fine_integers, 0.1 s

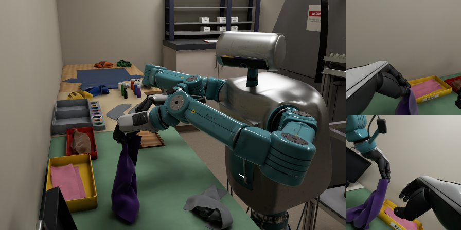R 492 13 225, 52 29 -80, 83 6 56, 26, tips 15 26 124, 21 67 126, 4 67 125. L 582 110 231, 18 -66 -73, -98 -8 -17, 0, tips 14 -39 125, 22 -48 125, 5 -47 126. Base. Camera 701 1020 589, -27 -91 -31, -96 28 0
49160,1300,22527,18177,21199,8688,2600,1549,2632,12405,2100,6743,12561,394,6722,12527,58199,11015,23075,18689,-18450,8970,0,1375,-3910,12517,2204,-4759,12480,451,-4744,12600,0,0,0

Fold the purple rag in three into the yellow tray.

48917,1648,22189,16757,21243,7392,2579,1558,2602,12411,2097,6658,12542,392,6718,12531,58237,11044,23048,18691,-18439,8969,0,1731,-6217,11629,1907,-3504,11887,490,-4015,12193,1,20,4
